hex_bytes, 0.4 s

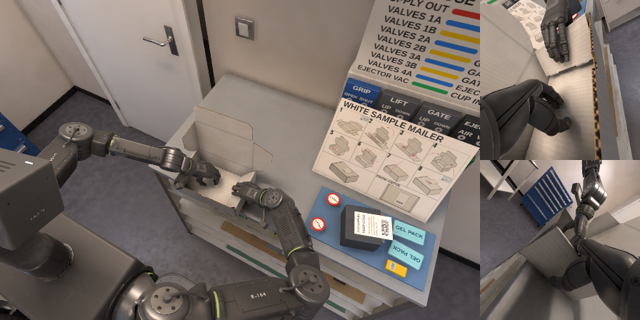R -30 987 476, -12 95 30, -85 -26 45, 47, tips 13 26 104, 18 87 105, 4 86 105, -11 83 102, -23 80 90. L -168 1004 551, 2 100 1, -98 2 -18, 27, tips 13 -23 103, 17 -63 105, 3 -63 105, -11 -64 102, -23 -66 92. Base. Camera 1838, -4 84 55, 100 5 0

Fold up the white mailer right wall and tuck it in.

8027FC804800800800E9F82E9557567F471A80F8007707FE7FE7B78088017E98058027FC80180080080092A800800800800800800800800800800800800800800800800800800
